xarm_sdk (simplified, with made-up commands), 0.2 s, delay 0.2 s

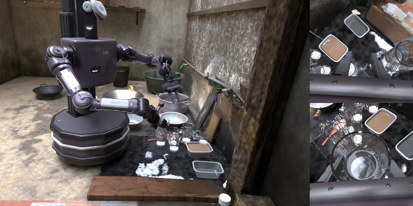R 476 198 299, -7 70 -71, 100 10 0, 80. L 457 346 433, 57 -3 -82, -11 -99 -4, 39. Camera 1195 -700 895, -62 70 -36, 74 68 6
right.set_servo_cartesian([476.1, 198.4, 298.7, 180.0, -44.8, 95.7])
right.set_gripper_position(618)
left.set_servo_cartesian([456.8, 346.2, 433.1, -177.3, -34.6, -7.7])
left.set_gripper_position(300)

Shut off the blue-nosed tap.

right.set_servo_cartesian([474.0, 189.2, 281.9, 180.1, -45.1, 87.6])
right.set_gripper_position(541)
left.set_servo_cartesian([481.6, 382.7, 458.6, -176.8, -36.8, 7.5])
left.set_gripper_position(266)
